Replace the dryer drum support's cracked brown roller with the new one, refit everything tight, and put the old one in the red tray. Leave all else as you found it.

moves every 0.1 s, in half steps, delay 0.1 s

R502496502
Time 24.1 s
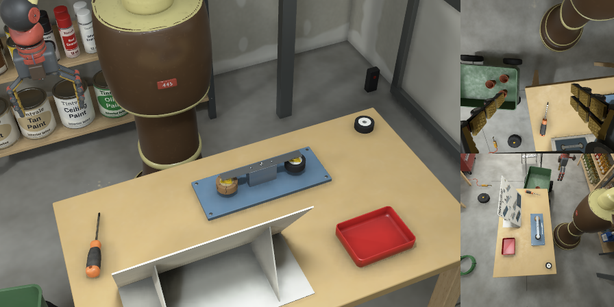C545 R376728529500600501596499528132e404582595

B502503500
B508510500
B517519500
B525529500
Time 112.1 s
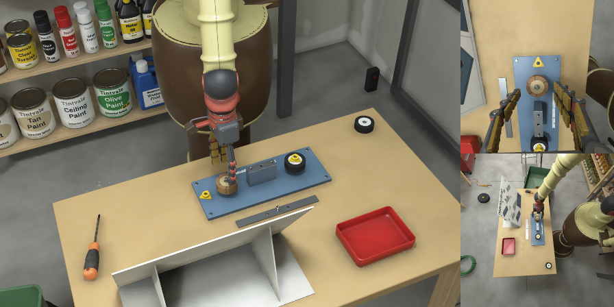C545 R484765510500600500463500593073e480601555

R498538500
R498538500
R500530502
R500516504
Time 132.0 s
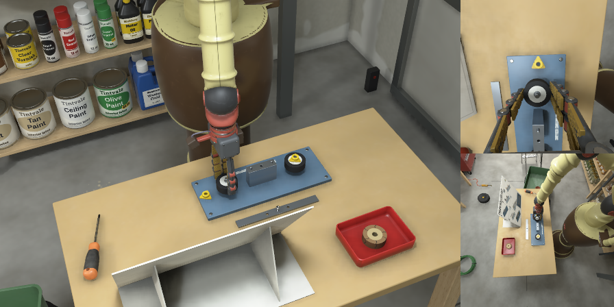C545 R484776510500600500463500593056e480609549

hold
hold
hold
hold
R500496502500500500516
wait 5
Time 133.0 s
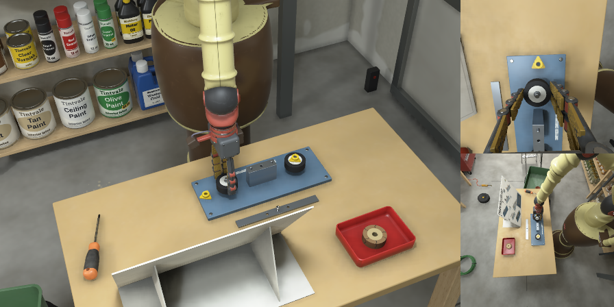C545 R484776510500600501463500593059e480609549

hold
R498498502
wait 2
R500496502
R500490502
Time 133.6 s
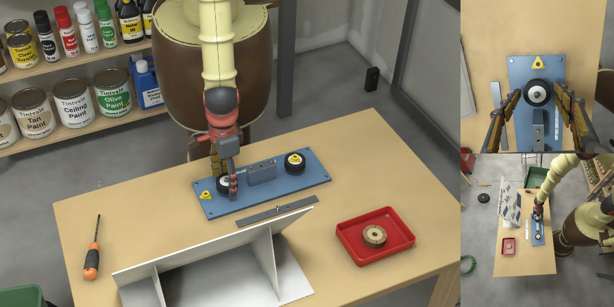C545 R484776510500600501463500593072e480609549

R500480502
R494464500
R488456498500500500468
R474458493
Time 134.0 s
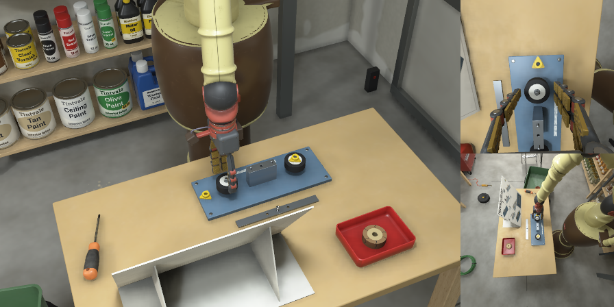C545 R483771510500600500463500593072e480606551

R458468489
R447482482
R443494478
R456502485
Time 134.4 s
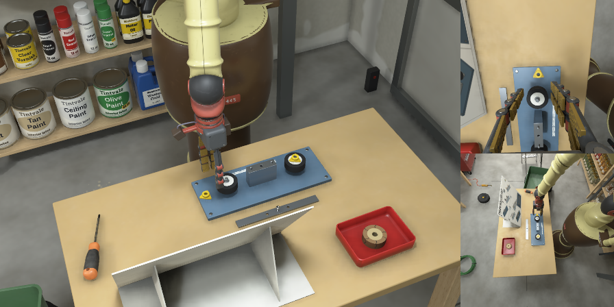C545 R475766507501600500463500593055e475602554

R470500491
R486498498
hold
hold
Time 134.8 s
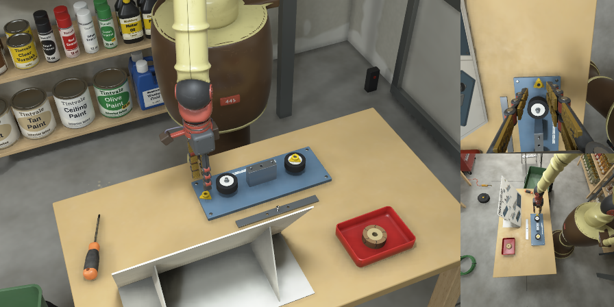C545 R469767505501600501463500593040e471603552

hold
hold
R500508502498498500490
R500520504
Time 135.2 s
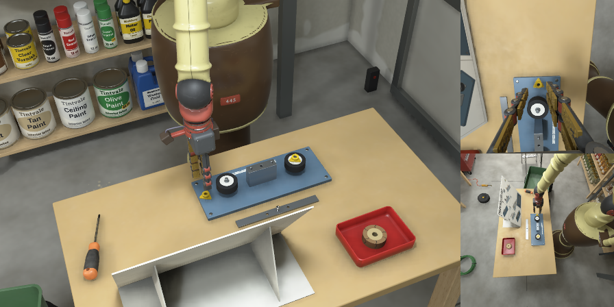C545 R470767505500600500463500593040e471603552

R500538506500500500500
R500548504
R500550504
R500540504
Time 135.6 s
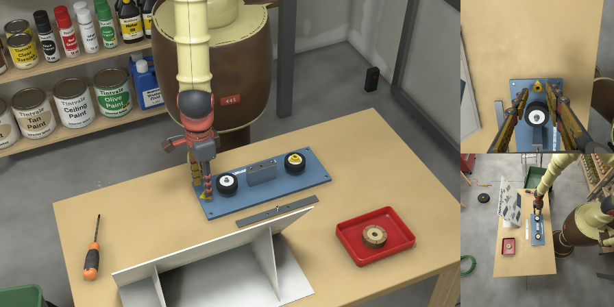C545 R470776505500600501462500593036e471609548

R500526506
R500512504
R500502502
hold
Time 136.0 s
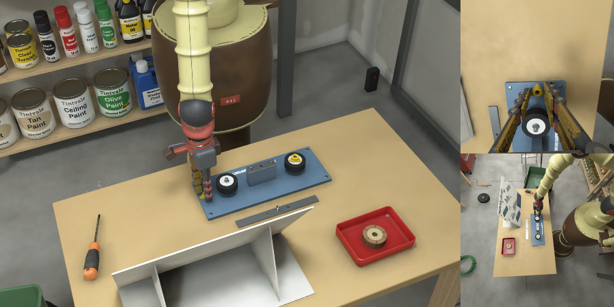C545 R470781506500600500462500593030e471614545

R502498502498500500470
hold
hold
R500498502
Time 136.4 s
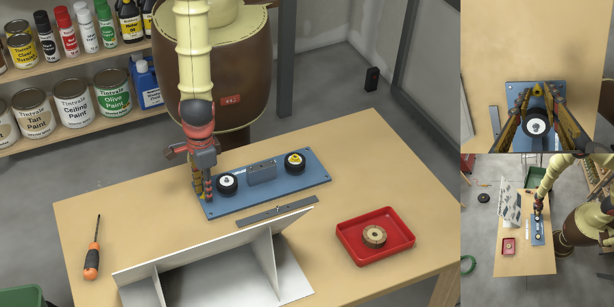C545 R470781506500600500462500593030e471614545

hold
hold
hold
hold
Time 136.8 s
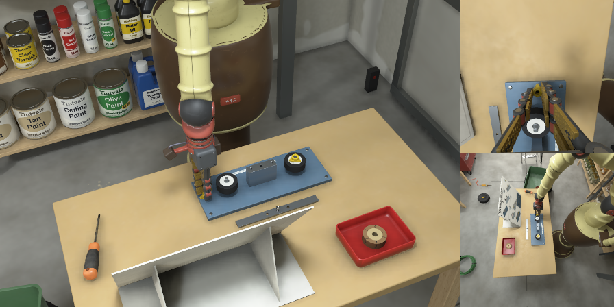C545 R470781506500600500462500593018e471614545

hold
hold
hold
hold
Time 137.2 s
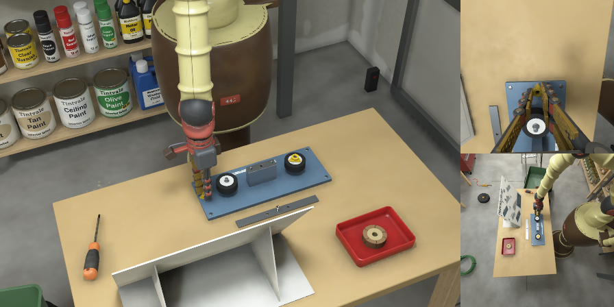C545 R470781506500600500462501593017e471614545

R500480502
R500460502
R502434502
R506424506
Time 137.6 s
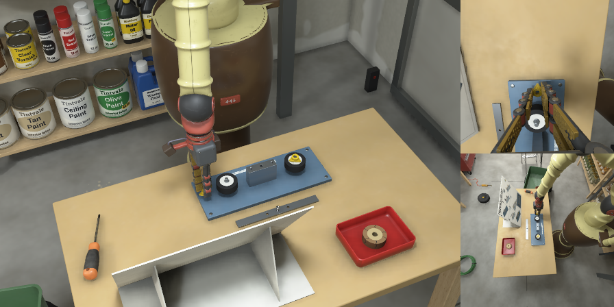C545 R470776505500600499462501593017e471611547

R526434511
R547456517
R565482520
R565498518502500500500
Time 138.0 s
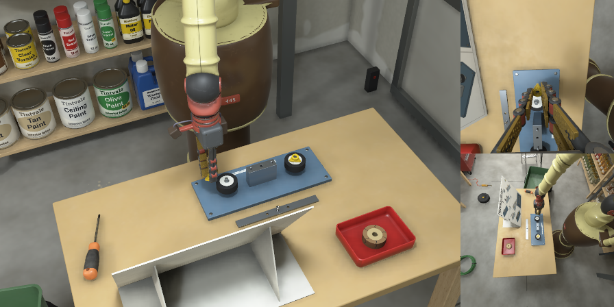C545 R476765508500600499462501593017e474602554

R547510517
R522510509
hold
hold
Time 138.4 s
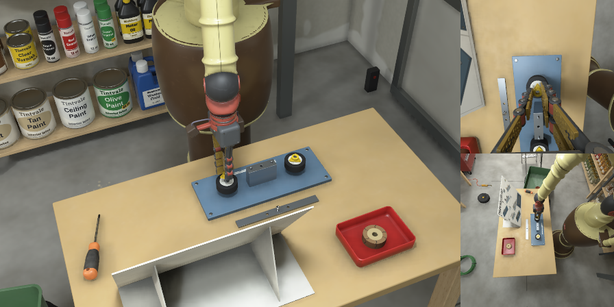C545 R484767510500600500462500593017e480602555

hold
hold
hold
R500502500
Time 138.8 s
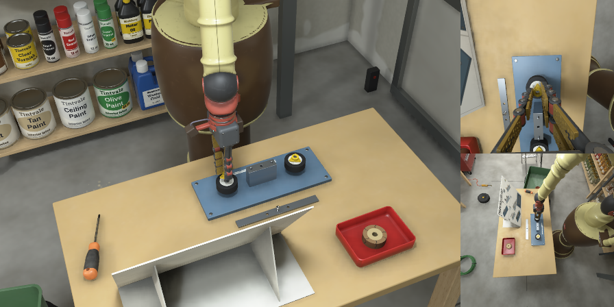C545 R484767510500600500462500593017e480602555

R498506500
R498508500
R498510500
R498510500
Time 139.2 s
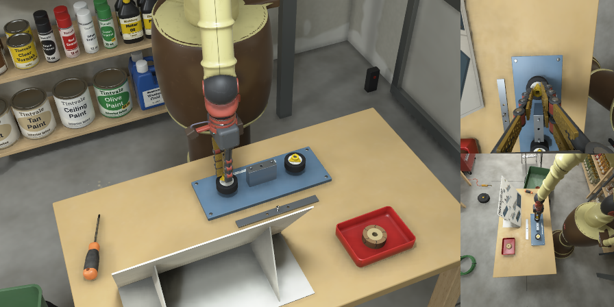C545 R484769510500600500462500593017e480603553

R498512502
R498510502
R500508502
hold
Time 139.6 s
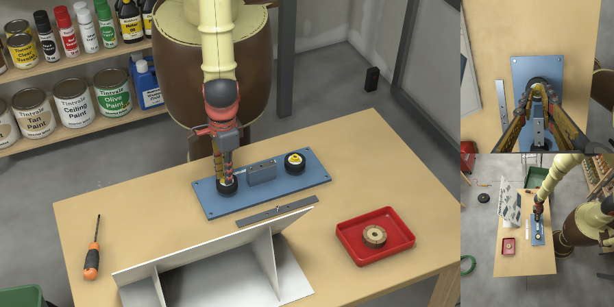C545 R484771510500600500462500593017e480605552

hold
R498500500
R498496500
hold
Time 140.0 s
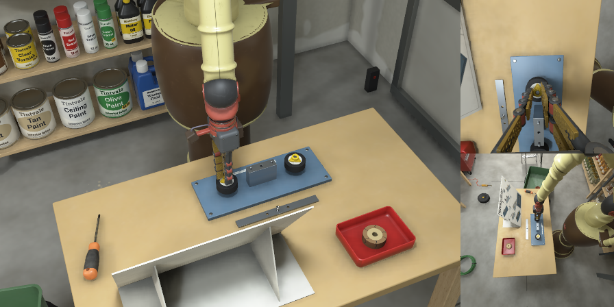C545 R484771510500600500462500593017e480605552

hold
R498496500498500500517
hold
hold
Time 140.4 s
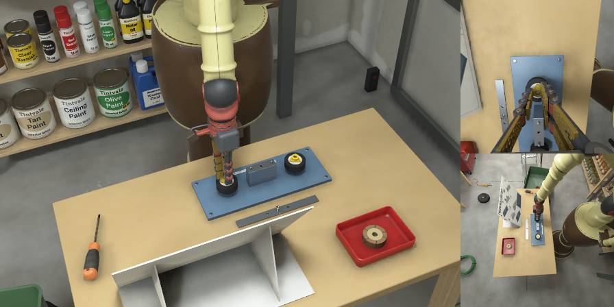C545 R484771510500600500462500593017e480605552

hold
hold
hold
hold
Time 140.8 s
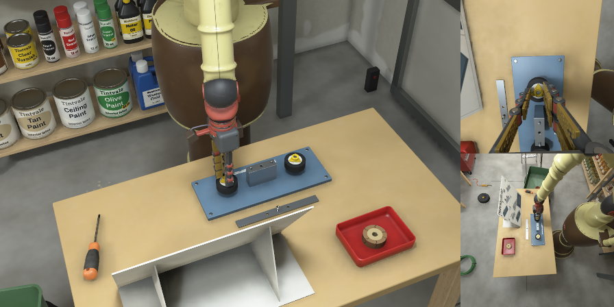C545 R484770509500600500462500593031e480605552

hold
R500498504
hold
hold
hold
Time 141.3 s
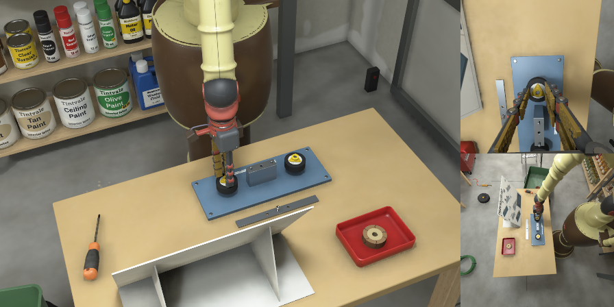C545 R484771510500600500462500593034e480605552

R500484502
R506472500500500500504
R524458489
R545456479
R571466464
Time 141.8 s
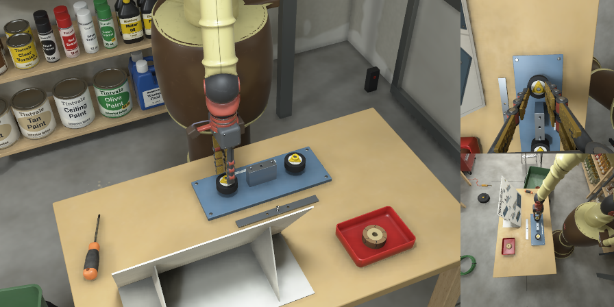C545 R485766509500600500462500593034e481602555

R589488457
R597516453
R593534453
R579550462
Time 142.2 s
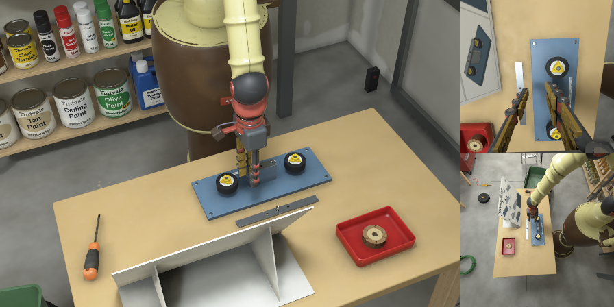C545 R502764501499600500462500593038e490603553

R565552468
R541544481
R520528489
R506512498
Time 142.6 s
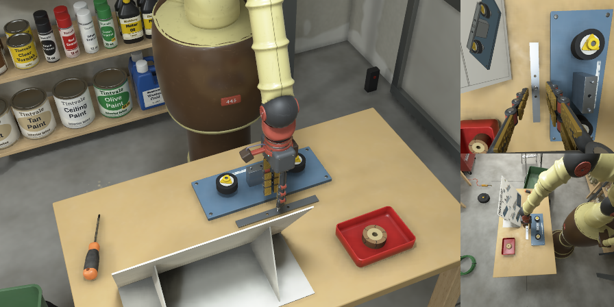C545 R516774494499600500462499593038e499614545

hold
hold
hold
hold
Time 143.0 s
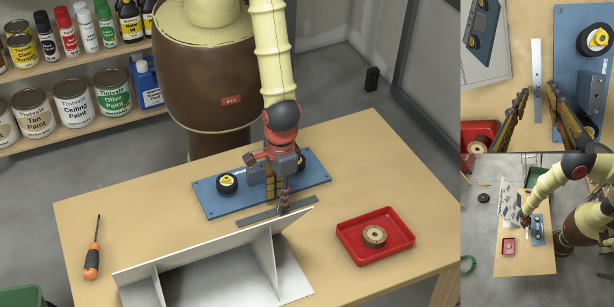C545 R517776494500600500462500593038e500615545

hold
R496496500
hold
R496496500
hold
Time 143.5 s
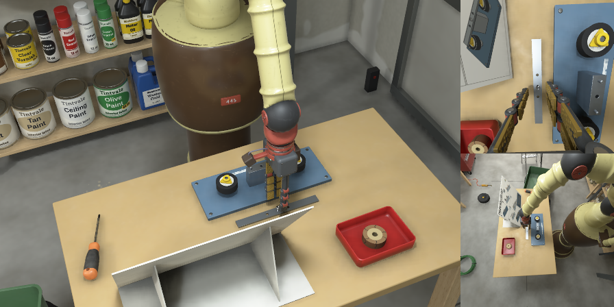C545 R517776493500600500462500593038e500615545

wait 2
R496504502500500500494
R496512502
R496524502
R496530500500502498500
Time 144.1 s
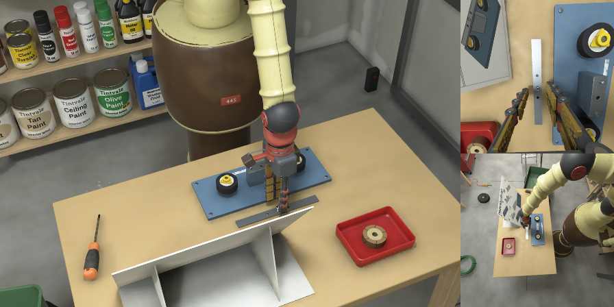C545 R517777493500600500462500593038e500617544

R496530504
R496524502
R498514502
R498506502
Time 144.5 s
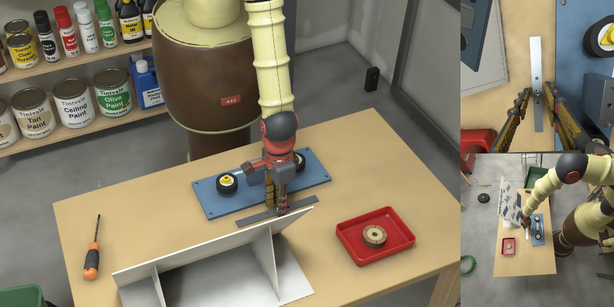C545 R516784493500600500463500593032e500621541

hold
R498498502
R498498502500500500483
hold
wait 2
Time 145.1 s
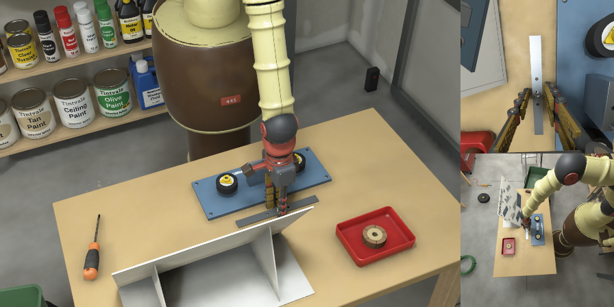C545 R516785493500600500463500593032e501622541

hold
hold
hold
hold
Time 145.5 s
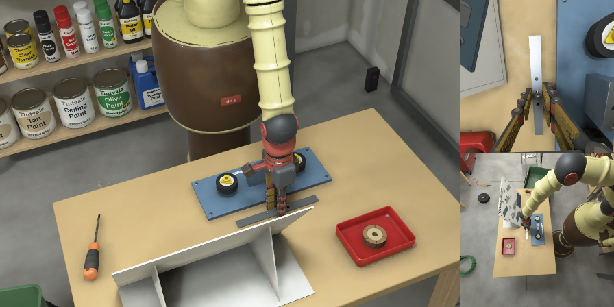C545 R516785493500600500463500593022e501622541

hold
R496496502500500500492
hold
hold
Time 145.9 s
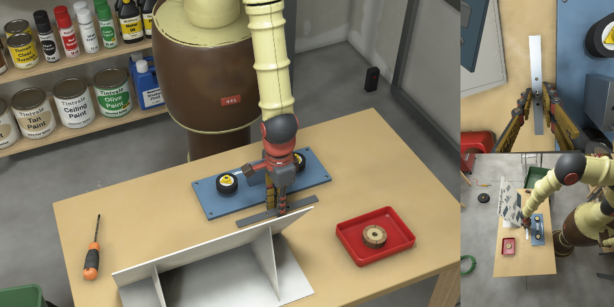C545 R516785494500600500463500593021e501622541

hold
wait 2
R498490500
R498478500
R498452502
